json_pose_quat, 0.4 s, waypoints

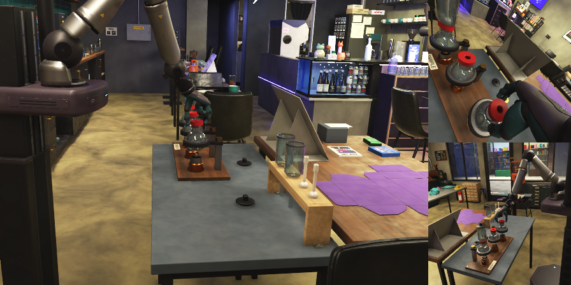R 430 315 211, -4 5 -100, 76 65 0, 58, tips 15 11 124, 23 83 125, 6 84 125, -10 41 61, -21 40 56. Base. Camera 597 -1229 544, -6 96 -26, 100 7 3
{"arm": {"position": [0.430, 0.315, 0.211], "rotation": [0.028, -0.418, -0.908, -0.013], "gripper": 0.058, "thumb": [0.015, 0.011, 0.124], "index": [0.023, 0.083, 0.125], "middle": [0.006, 0.084, 0.125], "ring": [-0.010, 0.041, 0.061], "little": [-0.021, 0.040, 0.056]}, "base": [0.000, 0.000, 0.000]}

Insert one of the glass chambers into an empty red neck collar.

{"arm": {"position": [0.430, 0.316, 0.213], "gripper": 0.062, "thumb": [0.015, 0.007, 0.124], "index": [0.023, 0.087, 0.125], "middle": [0.006, 0.087, 0.125], "ring": [-0.010, 0.041, 0.066], "little": [-0.021, 0.039, 0.059]}}
